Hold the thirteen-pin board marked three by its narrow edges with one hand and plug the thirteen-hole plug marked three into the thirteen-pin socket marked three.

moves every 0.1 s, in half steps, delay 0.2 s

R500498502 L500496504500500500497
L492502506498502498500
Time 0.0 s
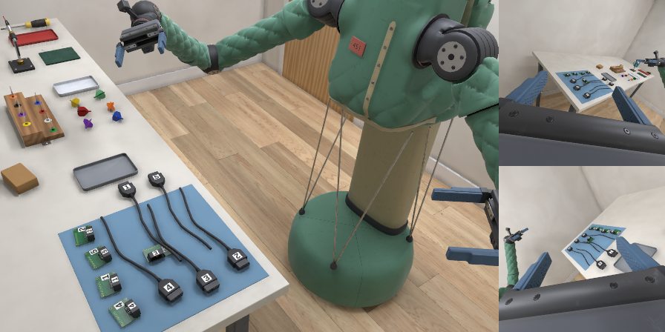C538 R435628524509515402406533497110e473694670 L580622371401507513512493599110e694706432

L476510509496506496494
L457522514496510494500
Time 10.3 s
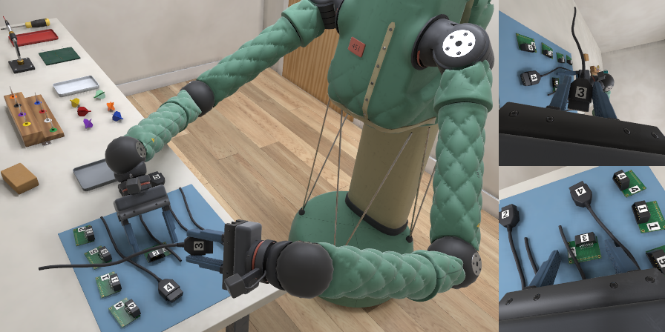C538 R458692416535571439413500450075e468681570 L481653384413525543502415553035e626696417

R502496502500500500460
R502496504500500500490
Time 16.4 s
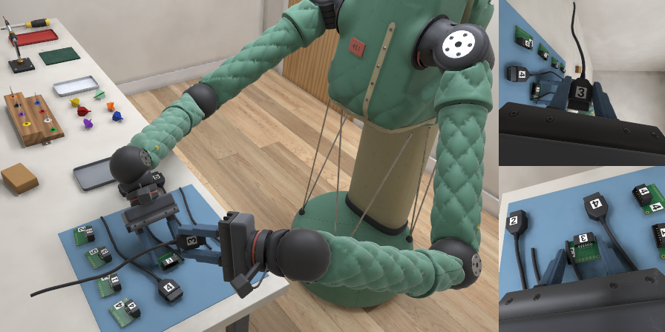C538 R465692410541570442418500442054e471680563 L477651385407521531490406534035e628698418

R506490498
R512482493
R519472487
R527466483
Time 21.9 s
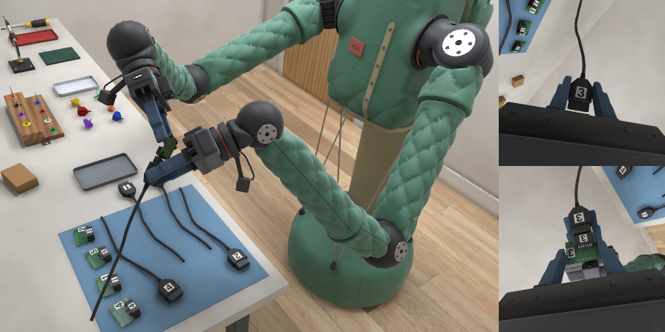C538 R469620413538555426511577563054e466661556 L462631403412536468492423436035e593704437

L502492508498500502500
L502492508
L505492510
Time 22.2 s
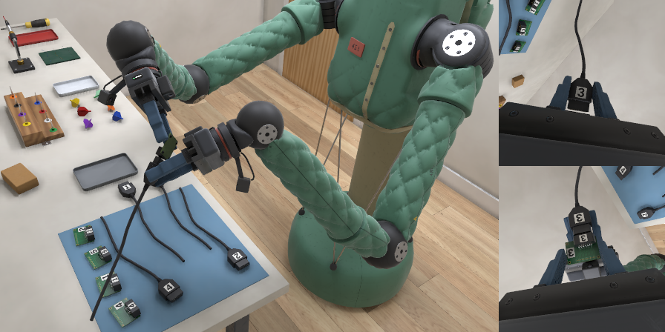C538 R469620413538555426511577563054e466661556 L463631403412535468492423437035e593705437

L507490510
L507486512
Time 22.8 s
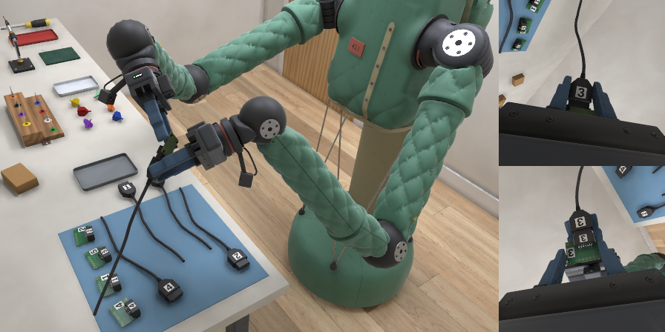C538 R470619414539555426511577563054e466661556 L464629405412535468492423437035e593705437

L517482519
L515482517
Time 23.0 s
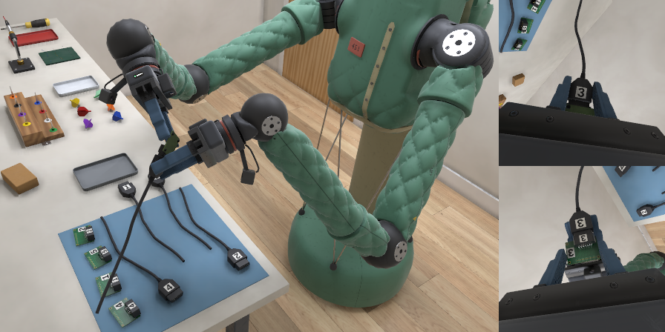C538 R471619414540555427511577563054e466661556 L465629406413536467492423437035e593704437

L513484515
L513484515
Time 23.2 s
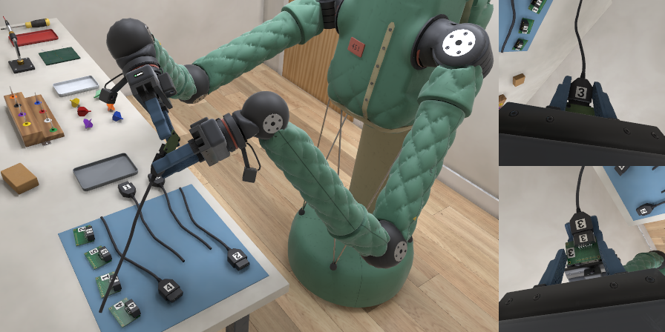C538 R471619414541555427511577564054e466661556 L466628406413536467492423437035e593704437

hold
hold
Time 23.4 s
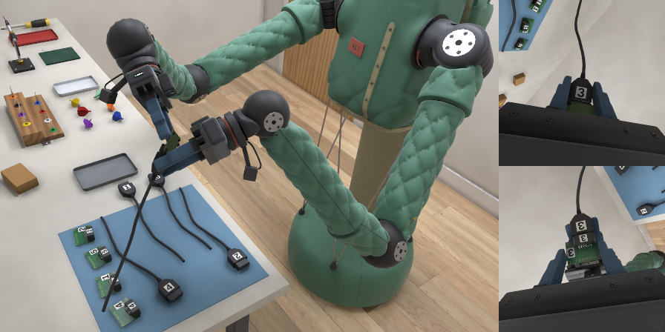C538 R471619414541555427510577563054e466661556 L466628407413536467492423437035e593704437

hold
L502494506
L494502498
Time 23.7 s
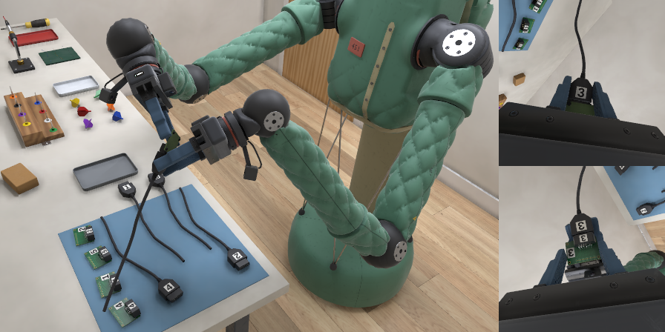C538 R471619414541555427510577563054e466661556 L466628407413536467492423437035e593704437

L492506494500504502500
L494504494e504500498
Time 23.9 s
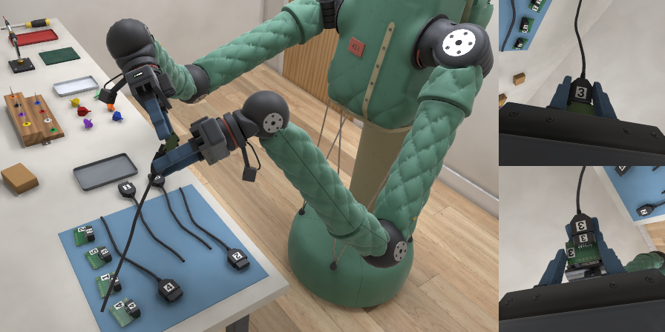C538 R470619414539555426511577563054e466661556 L465629406412535468492423437035e593705438

L496502496
R502494506
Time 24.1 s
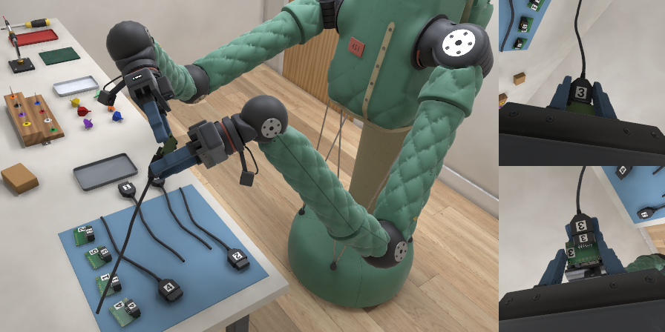C538 R469620413538555426511577563054e466661556 L464629405411535469492423437035e593705437

L498500500
hold
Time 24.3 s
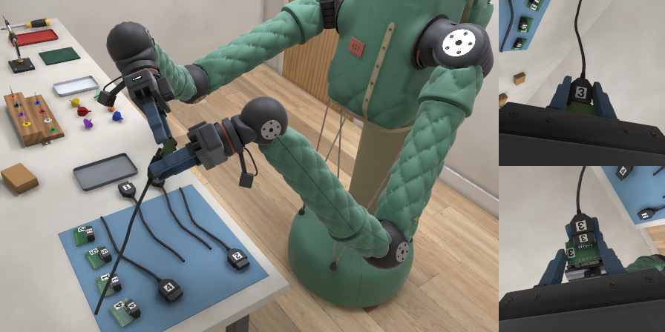C538 R469620413538555426511577563054e466661556 L464630405411535469492423437035e594705437

L498500500500498500519
L500496502
L502494504
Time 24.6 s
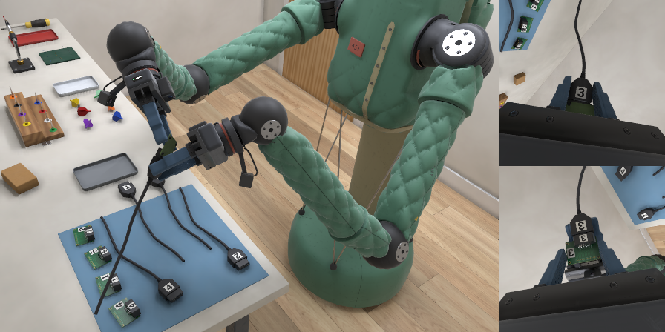C538 R469620413538555426511577563054e466661556 L464630405411535469492423437037e594705437

L502492506
hold
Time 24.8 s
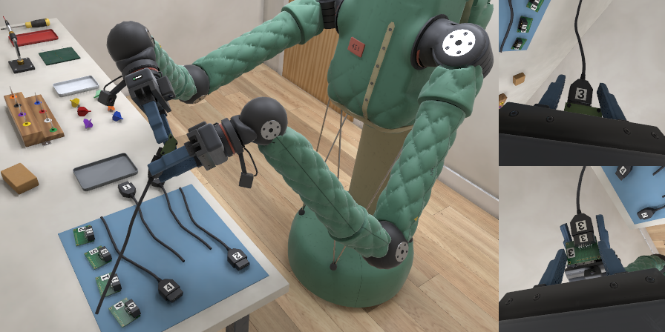C538 R469620413538555426511577563054e466661556 L464629405412535469492423437054e594705437

hold
hold
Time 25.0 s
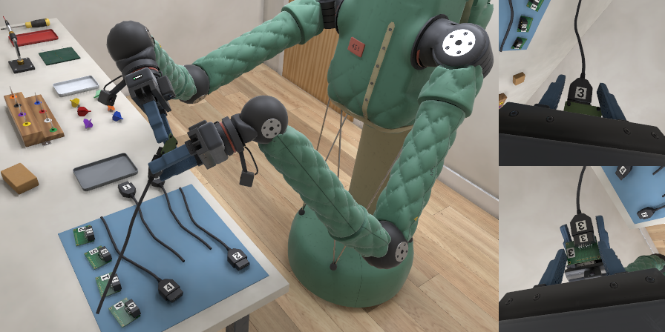C538 R469620413538555426511577563054e466661556 L464629406412535469492423437054e593705437

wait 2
L517490509
R500496504 L535482514
R498500506498496504500 L555474521
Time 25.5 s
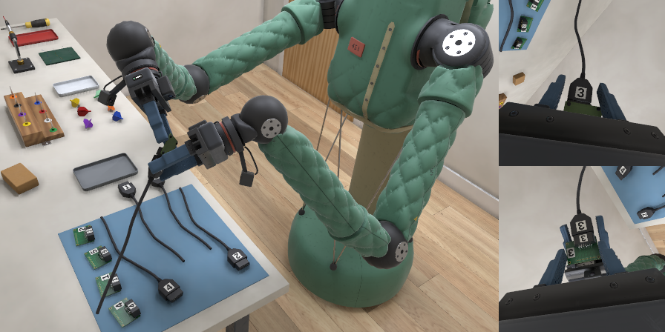C538 R469620413538555426511577563054e466661556 L464629406412535469492423437054e594705437

R495504510494490508500 L567468526
R489512515493484514500 L563470525
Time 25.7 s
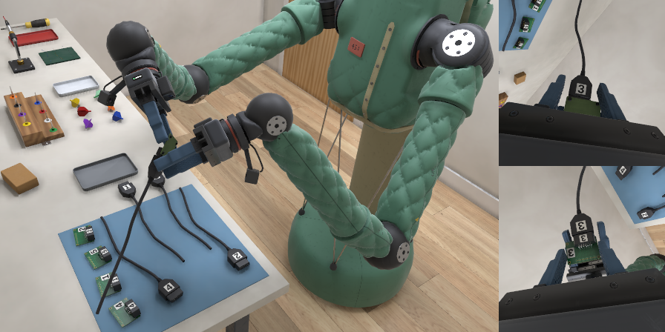C538 R469620413538555426510577563054e465661557 L469627407412535469492423437054e596706436

R483518517489480519500 L551476521e521500487
R481520517487476521500 L535484514e515498489
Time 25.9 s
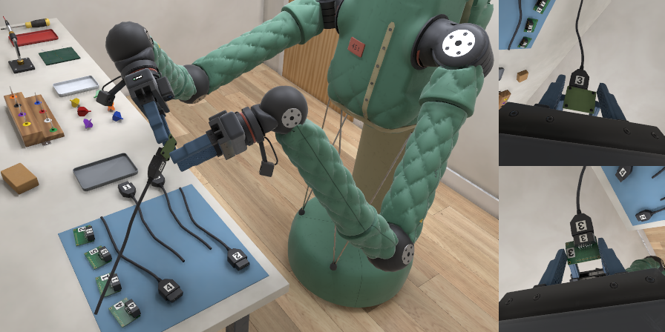C538 R469621414540555427504579561054e465661558 L477624410412534469492423437054e599706435

R483520517487476521500 L522488509
R483520519487474523500 L512492507
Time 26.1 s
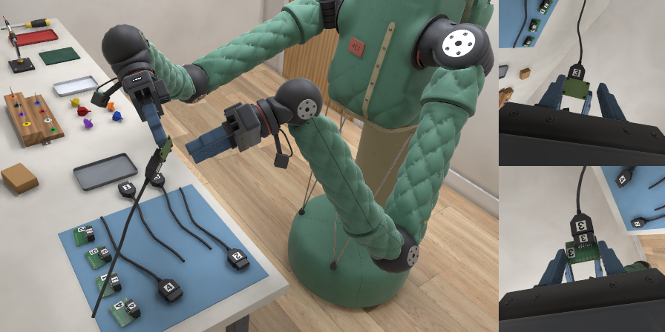C538 R466624416542555428493581558054e465663559 L482622412412535468492423437054e601706434

R481522521487474523500
R481522521487474523500
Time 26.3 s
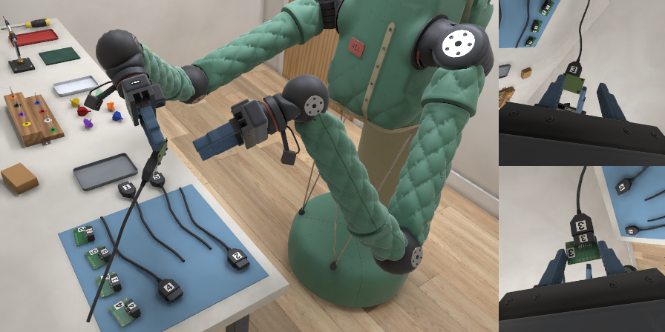C538 R464626418544555429481583553054e464664561 L484621412412535469492423437054e602706434

R481522519487474523500
R483522519489476523500
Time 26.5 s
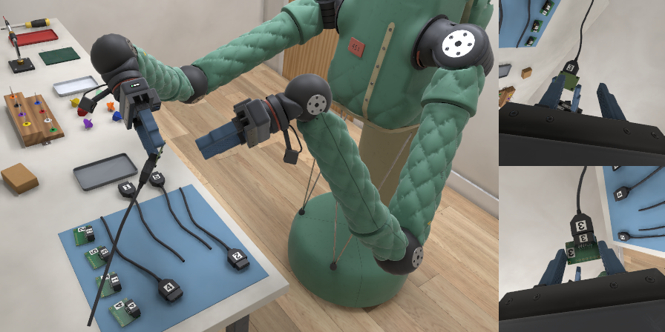C538 R462629420546556431469583546054e464664562 L484621413412535469492423437054e602706434

R481522519489476523500e504506498
R481522519487474523500
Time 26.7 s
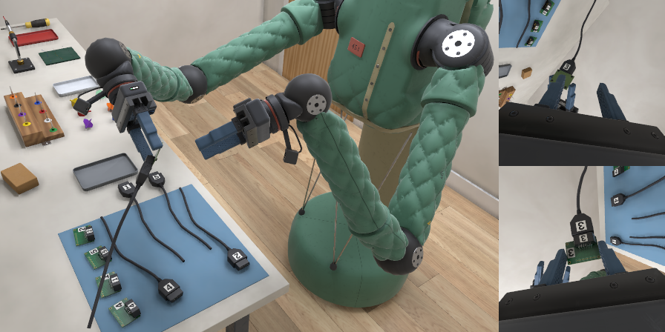C538 R460632421548557433457582538054e463664564 L484621413412535469492423437054e602706434

R481524521487474523500
R481522521487474521500
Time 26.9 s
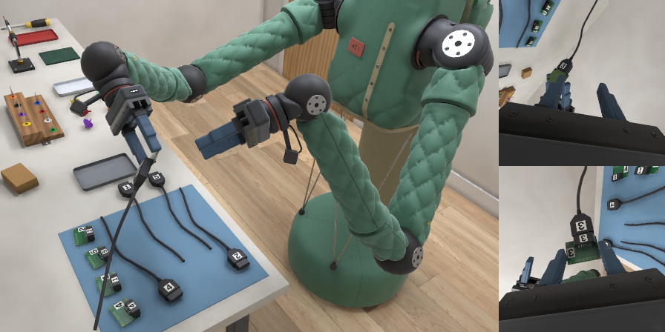C538 R458635423549558435447579530054e463665564 L484621413412535469492423437054e602706434

R479522519487474521500
R481522519487476523500
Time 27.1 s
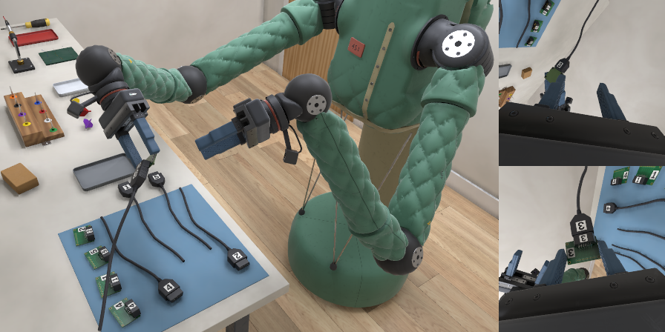C538 R456638425551559437438575520054e463666565 L484621413412535469492423437054e602706434

R483520519487476523500
R481522519487474523500
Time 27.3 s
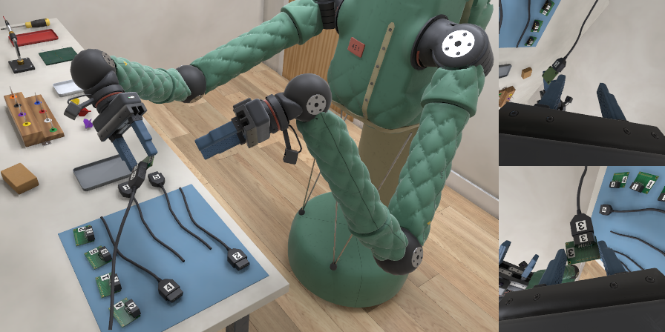C538 R453641427552560439430571510054e462666566 L484621413412535469492423437054e602706434

R479522519487474523500
R479522521487476523500
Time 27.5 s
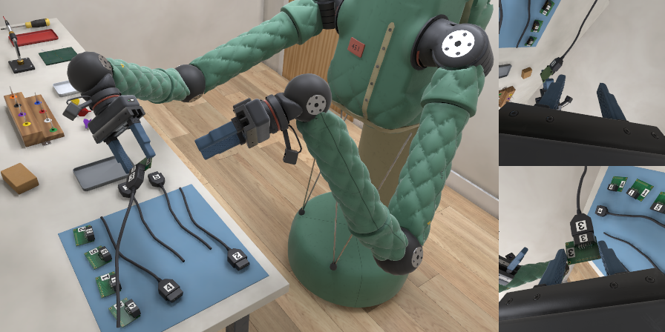C538 R451644429552562441424565500054e461666567 L484621413412535469492423437054e602706434

R479522521487474523500
R479524519487474523500
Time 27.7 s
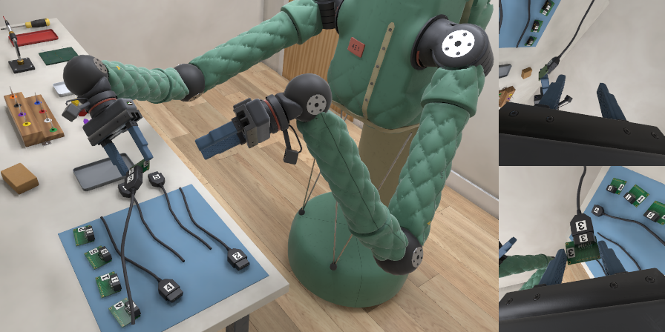C538 R448647431553564444418556487054e461665569 L484621412412535469492423437054e602706434

R481522519487474523500
R481522519487476523500
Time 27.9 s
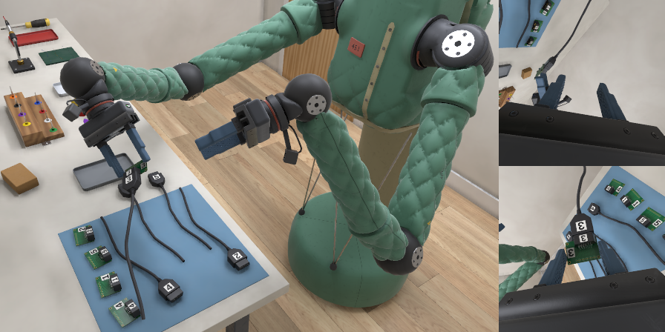C538 R447649432553565446416550478054e460665570 L484621413412535469492423437054e602706434

R481522519487476523500
R479522519487474523500
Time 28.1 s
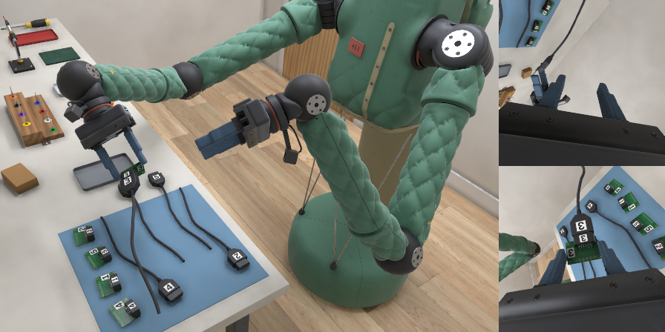C538 R444652434552567448415541467054e460665571 L484621413412535469492423437054e602706434

R479522519489474521500
R479526519489476521500
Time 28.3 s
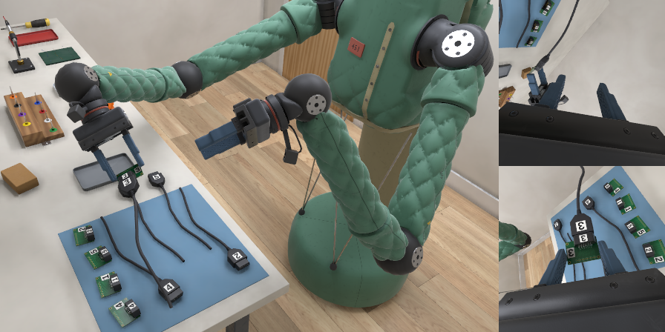C538 R442655436551569449415531457054e459665572 L484621413412535469492423437054e602706434

R481530519487476523500
R481542519487474523500e506512500
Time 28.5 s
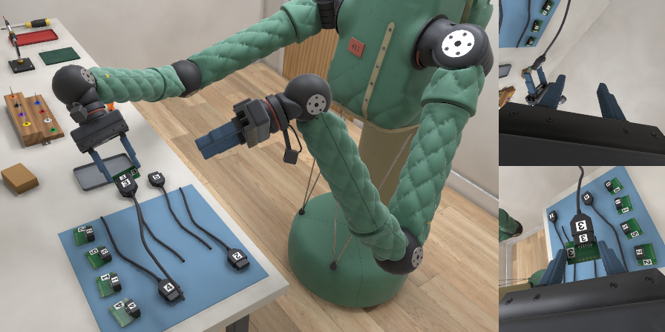C538 R439658438550571451418523448054e458665574 L484621413412535469492423437054e602706434

R481556517487476521500e510522499
R485572513491484515500
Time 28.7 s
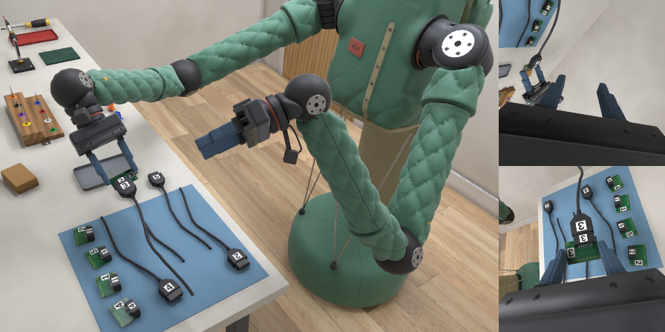C538 R437662440549573452422512439054e458666575 L484621413412535469492423437054e602706434

R490578509495490510500
R496572506
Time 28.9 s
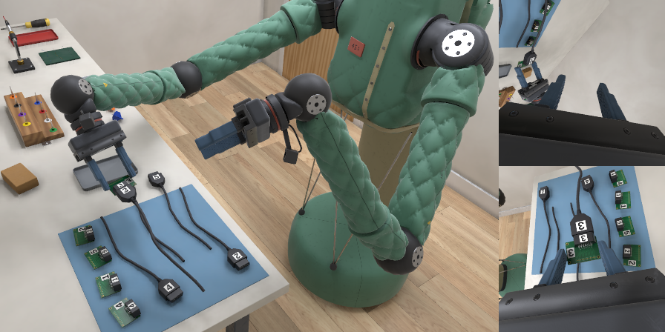C538 R435670441547575453426504432054e459670577 L484621413412535469492423437054e602706434

R500554504498498502500
R500540504
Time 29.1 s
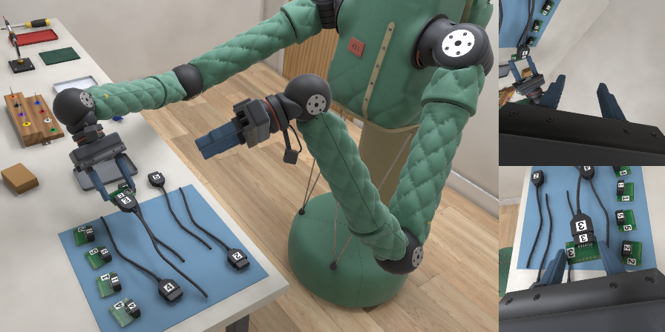C538 R434679442547575454429501430054e460673578 L484621413412535469492423437054e602706434

R500520502
R502506502
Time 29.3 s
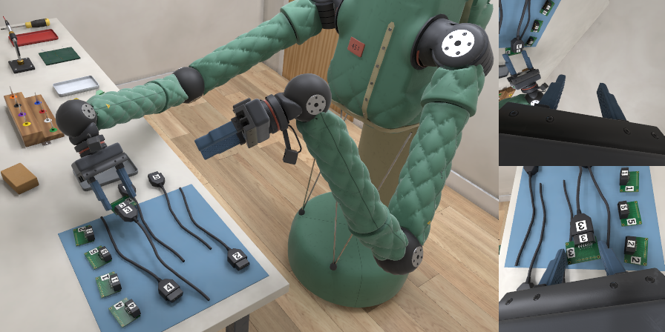C538 R434685442547575454429500430054e461675579 L484621413412535469492423437054e602706434

R502500502
hold
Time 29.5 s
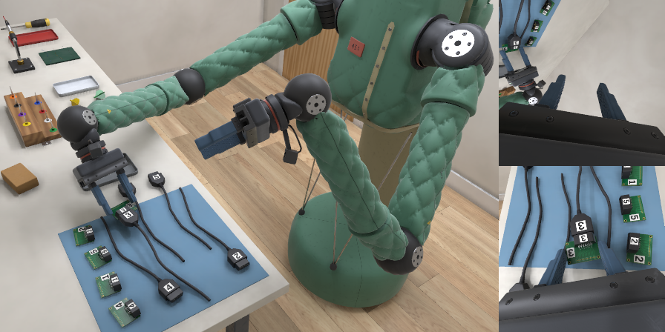C538 R434687442546575453429500430054e461675579 L484621413412535469492423437054e602706434

hold
hold
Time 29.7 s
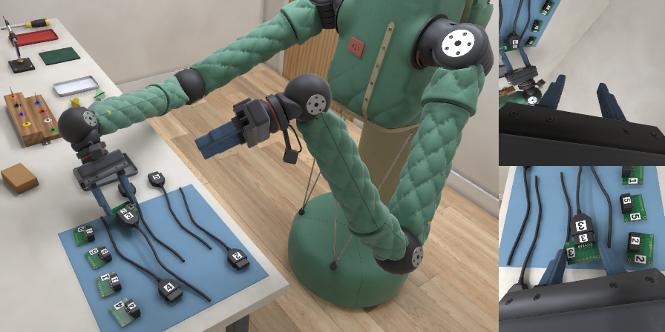C538 R434687442546575454429500430054e461675579 L484621413412535469492423437054e602706434

hold
L502496502
L502496500
hold
L502496502
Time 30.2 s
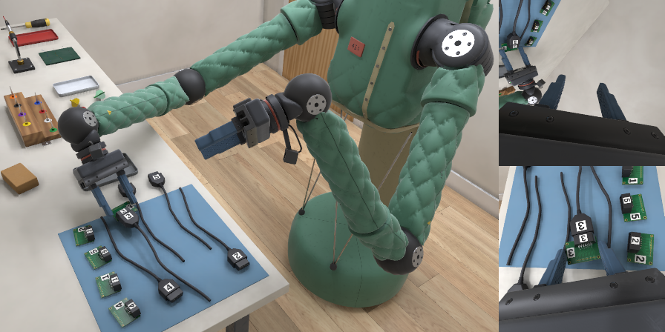C538 R434687442546575454429500430054e461675579 L484621412412535469492423437054e602706434

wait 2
R502508502
R502518502
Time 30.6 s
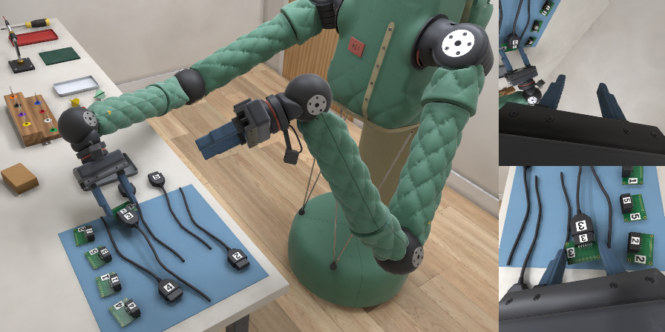C538 R434687442546575454429500430054e461675579 L484621412412535469492423437054e602706434

R500518502
R500512502
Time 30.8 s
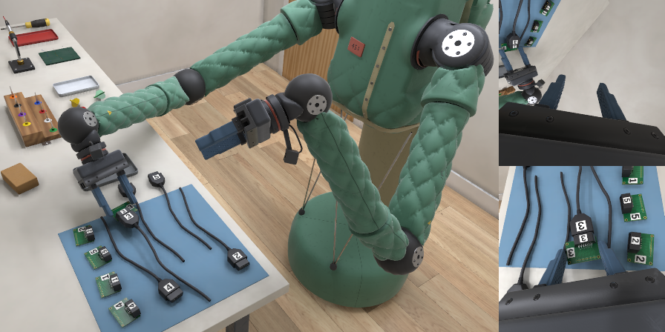C538 R434689442546575453429500430054e461676579 L484621412412535469492423437054e602706434

R502506502
R502502502
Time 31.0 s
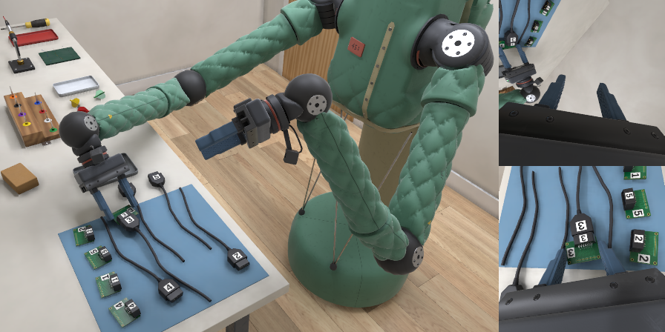C538 R434691442547575453429500430054e462677579 L484621412412535469492423437054e602706434

hold
hold
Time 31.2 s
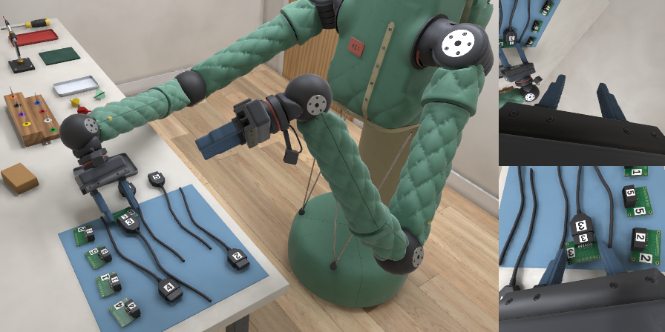C538 R434692442546575453429500430054e462677579 L484621412412535469492423437054e602706434

R500496502
hold
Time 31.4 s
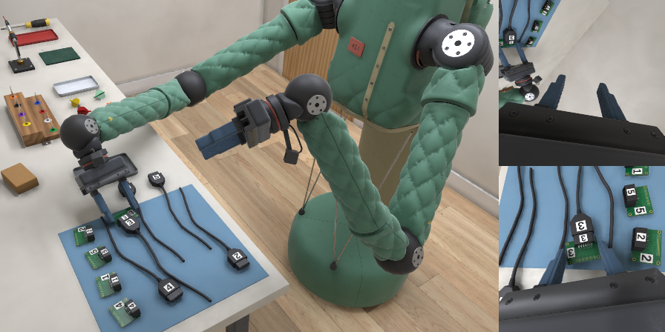C538 R434692442546575453429500430054e462677579 L484621412412535469492423437054e602706434

R500496502500500500510
R502496502500500500508
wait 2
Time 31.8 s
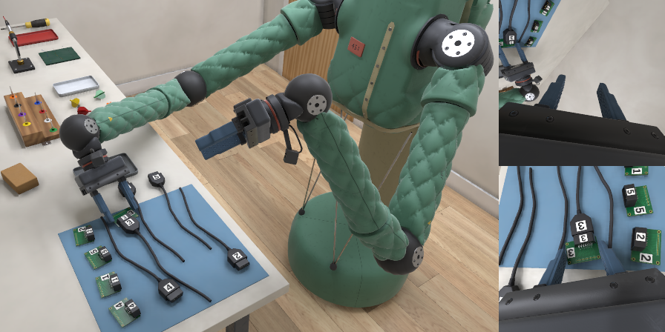C538 R434692442546575454429501430063e462677579 L484621412412535469492423437054e602706434

R500494502
R498482504
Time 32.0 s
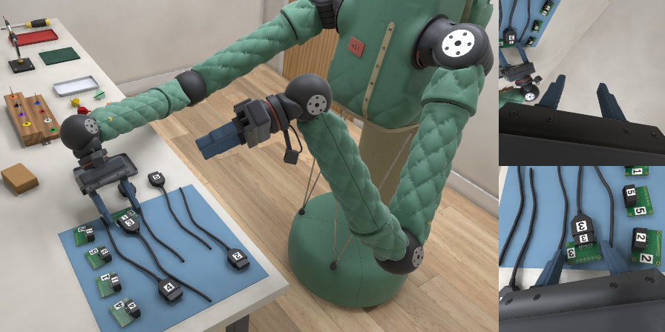C538 R434692442546575454429501430062e462677579 L484621412412535469492423437054e602706434

R496468506
R493448512
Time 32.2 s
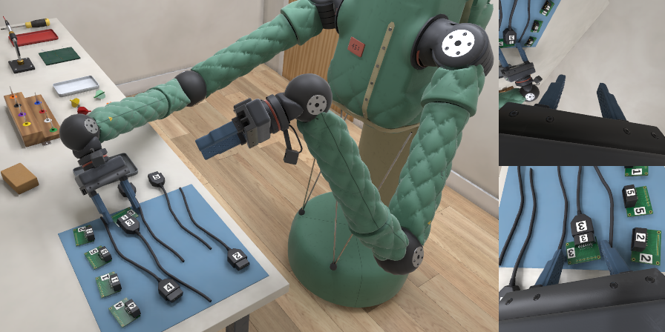C538 R434691442546575454429501430062e461677579 L484621412412535469492423437054e602706434

R487432517e493474486
R483426521
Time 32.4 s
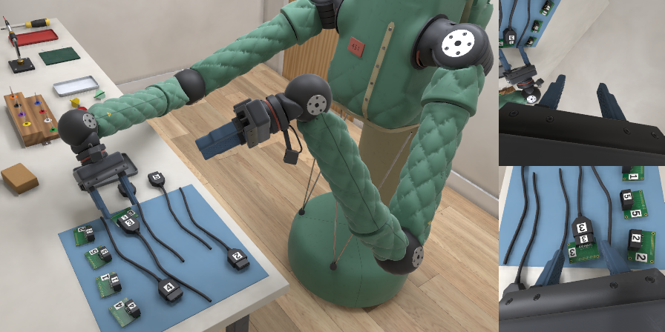C538 R433686443546575454429501430062e460674580 L484621412412535469492423437054e602706434

R481430523
R481440523
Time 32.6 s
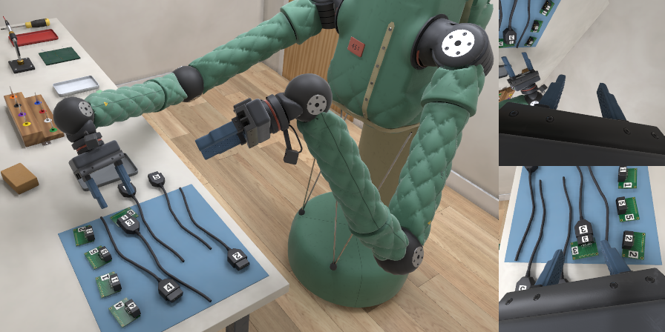C538 R430676445546575453429500430062e459672580 L484621412412535469492423437054e602706434

R485454519
R489466513
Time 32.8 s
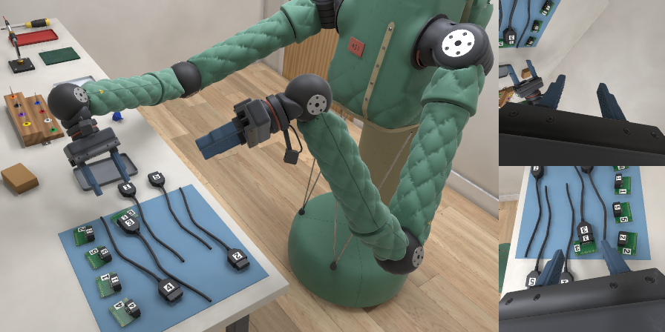C538 R429672447546575454429500430062e457668581 L484621412412535469492423437054e602706434

R494480508
hold
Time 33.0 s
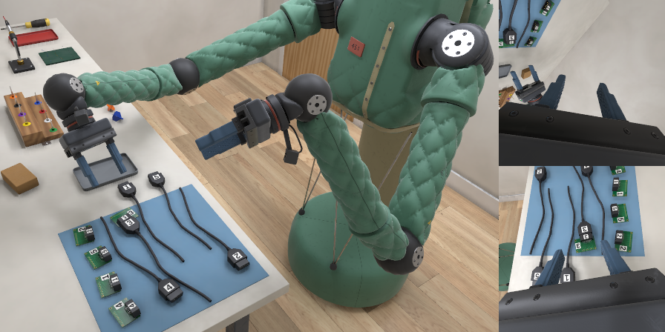C538 R427668448546575454429500430062e456666581 L484621412412535469492423437054e602706434

hold
R502496502
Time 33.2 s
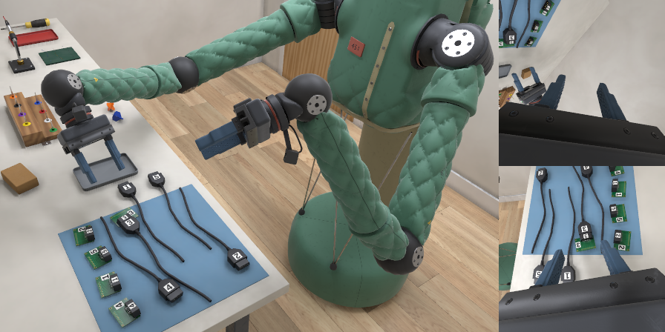C538 R427667449546575454429500430062e456666582 L484621412412535469492423437054e602706434

hold
hold
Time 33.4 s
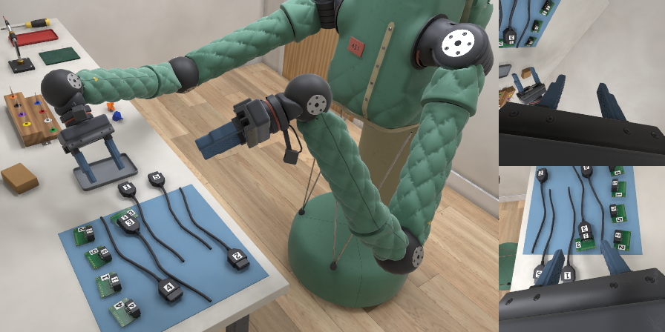C538 R427667449546575454429501430062e456666582 L484621412412535469492423437054e602706434

hold
hold
